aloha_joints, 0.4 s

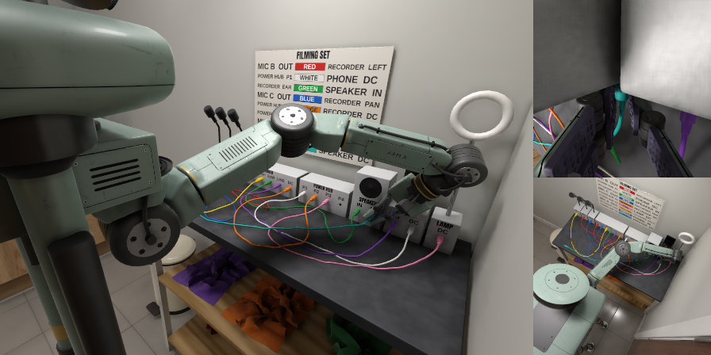R joints 10 114 113 67 -101 -114 -66, 728 -261 900, 9 63 -77, 2 -78 -63, 11. Torso joints 584. Base. Camera 59 -414 1252, 73 58 -37, 63 -78 3
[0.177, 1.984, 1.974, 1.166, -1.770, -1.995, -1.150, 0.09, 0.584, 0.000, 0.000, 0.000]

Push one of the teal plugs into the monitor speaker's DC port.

[0.175, 1.986, 1.972, 1.172, -1.771, -1.994, -1.154, 0.17, 0.584, 0.000, 0.000, 0.000]
